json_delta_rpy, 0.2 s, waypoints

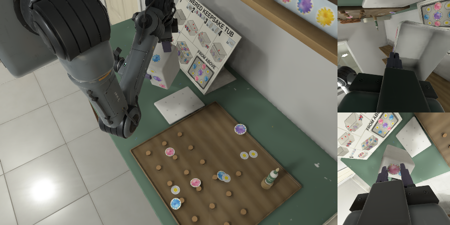R 404 -65 300, 24 14 -96, -62 -74 -26, 37. L 343 -16 142, 39 -92 1, 88 37 28, 2. Base. Camera -89 -655 923, 38 45 -81, 76 -66 -1

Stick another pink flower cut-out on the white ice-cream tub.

{"right": {"position": {"x": 2.4, "y": 9.3, "z": 2.4}, "rotation": {"roll": 0.2, "pitch": -0.1, "yaw": 1.0}, "grip": 0.36}, "left": {"position": {"x": -0.6, "y": -0.6, "z": 0.1}, "rotation": {"roll": -0.1, "pitch": -0.1, "yaw": 0.0}, "grip": 0.00}, "base": {"forward": -0.1, "left": 0.1, "turn_left": 0.0}}
